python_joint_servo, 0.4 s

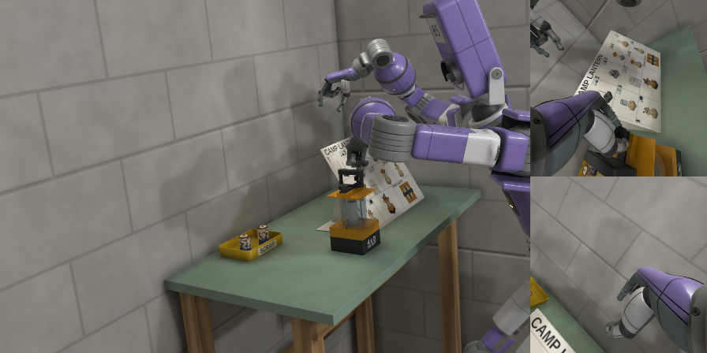R joints 113 79 -35 119 -115 98 -136, 465 -394 381, 32 -11 -94, 89 -30 34, 28, tips 16 17 124, 15 77 126, 6 44 74, -10 40 66. L joints 132 14 -87 107 86 -57 11, 414 -152 199, 18 2 -98, -10 100 0, 10, tips 16 -29 124, 16 -64 125, 7 -44 66, -10 -41 58. Torso joints 388. Base. Camera 588 1597 643, 5 -97 -23, -99 -3 -11
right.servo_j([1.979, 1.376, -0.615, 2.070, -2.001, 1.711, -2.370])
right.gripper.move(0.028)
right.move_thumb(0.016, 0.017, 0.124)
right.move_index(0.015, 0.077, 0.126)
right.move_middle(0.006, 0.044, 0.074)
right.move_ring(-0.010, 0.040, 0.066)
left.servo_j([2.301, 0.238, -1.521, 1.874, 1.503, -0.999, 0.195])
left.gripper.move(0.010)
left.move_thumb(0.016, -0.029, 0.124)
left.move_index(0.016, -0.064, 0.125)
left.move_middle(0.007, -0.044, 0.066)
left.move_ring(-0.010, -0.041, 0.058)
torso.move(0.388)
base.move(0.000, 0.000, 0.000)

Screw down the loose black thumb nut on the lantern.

right.servo_j([1.982, 1.374, -0.614, 2.068, -2.001, 1.714, -2.371])
left.servo_j([2.297, 0.241, -1.520, 1.859, 1.540, -0.988, 0.126])
left.gripper.move(0.014)
left.move_thumb(0.016, -0.026, 0.124)
left.move_index(0.016, -0.067, 0.125)
left.move_middle(0.007, -0.044, 0.068)
left.move_ring(-0.010, -0.041, 0.060)
